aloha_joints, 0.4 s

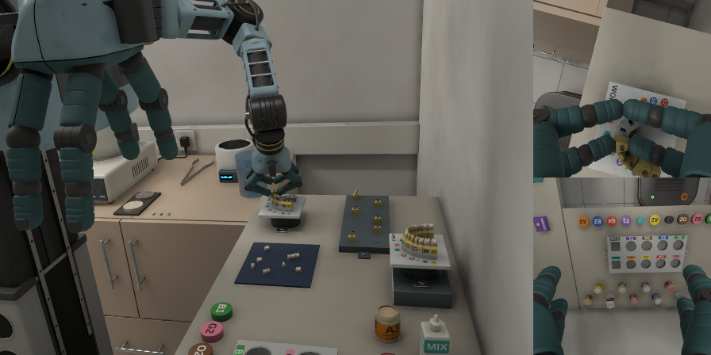R joints 19 107 -2 124 -66 96 122, 341 -359 375, 0 0 -100, 0 100 0, 112, tips 19 -66 131, 19 66 131, -19 66 131, -19 -66 131. L joints 83 65 -125 126 -122 82 85, 295 322 66, -9 36 -93, 97 25 0, 0, tips 19 7 108, 19 -6 107, -19 -14 109, -19 13 109. Torso joints 832. Base. Camera 541 -655 489, -24 90 -36, 97 23 -8
[1.446, 1.134, -2.180, 2.197, -2.129, 1.422, 1.492, 0.00, 0.019, 0.007, 0.108, 0.019, -0.006, 0.107, -0.019, -0.014, 0.109, -0.019, 0.013, 0.109, 0.340, 1.864, -0.026, 2.168, -1.156, 1.673, 2.136, 1.00, 0.019, -0.066, 0.131, 0.019, 0.066, 0.131, -0.019, 0.066, 0.131, -0.019, -0.066, 0.131, 0.832, 0.000, 0.000, 0.000]

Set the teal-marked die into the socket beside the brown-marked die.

[1.426, 1.118, -2.187, 2.187, -2.163, 1.407, 1.512, 0.00, 0.019, 0.007, 0.107, 0.019, -0.005, 0.107, -0.019, -0.010, 0.107, -0.019, 0.009, 0.107, 0.340, 1.864, -0.026, 2.168, -1.156, 1.673, 2.137, 1.00, 0.019, -0.066, 0.131, 0.019, 0.066, 0.131, -0.019, 0.066, 0.131, -0.019, -0.066, 0.131, 0.831, 0.000, 0.000, 0.000]
